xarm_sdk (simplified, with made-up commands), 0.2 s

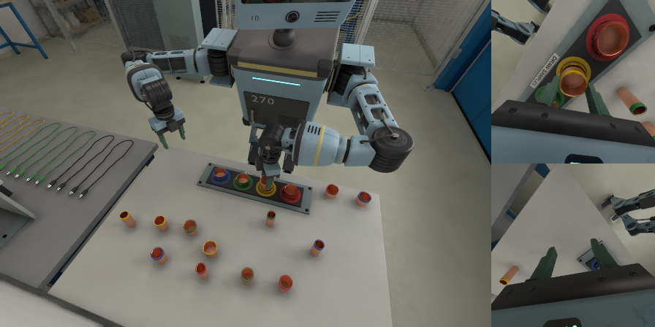R 366 -332 148, -1 0 -100, -87 49 1, 65. L 383 43 70, 0 -1 -100, 87 49 0, 49. Base. Camera 876 118 727, -63 -20 -75, -30 95 0
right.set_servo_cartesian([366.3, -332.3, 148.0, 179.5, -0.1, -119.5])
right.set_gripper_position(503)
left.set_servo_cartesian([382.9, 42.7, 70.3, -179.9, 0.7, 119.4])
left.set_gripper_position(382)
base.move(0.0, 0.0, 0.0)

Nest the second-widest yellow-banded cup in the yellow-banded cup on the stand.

right.set_servo_cartesian([366.1, -332.4, 147.8, 179.5, -0.1, -119.6])
left.set_servo_cartesian([382.8, 42.9, 65.1, -179.9, 0.7, 119.4])
left.set_gripper_position(310)
base.move(0.1, 0.0, 0.0)
